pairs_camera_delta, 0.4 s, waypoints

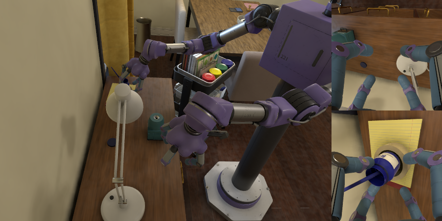R -221 -156 1367, -57 59 58, 55 79 -27, 84, tips 0 -47 178, 57 0 178, 0 57 179, -33 -1 177. L 41 139 823, -21 51 83, 71 67 -24, 80, tips 0 50 179, 50 0 178, 0 -50 179, -50 0 179. Camera 926, 8 -73 -68

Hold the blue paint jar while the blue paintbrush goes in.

R: position x=-1 y=+18 z=+17 rotation rx=+0.0 ry=-0.1 rz=+0.1 grip=-4 thumb thumb_x=+0 thumb_y=+4 thumb_z=-1 index index_x=-1 index_y=+0 index_z=+0 middle middle_x=+0 middle_y=+0 middle_z=+0 ring ring_x=+5 ring_y=-4 ring_z=-2 | L: grip=+1 thumb thumb_x=+0 thumb_y=+0 thumb_z=+0 index index_x=+0 index_y=+0 index_z=+0 middle middle_x=+0 middle_y=+0 middle_z=+0 ring ring_x=+0 ring_y=+0 ring_z=+0
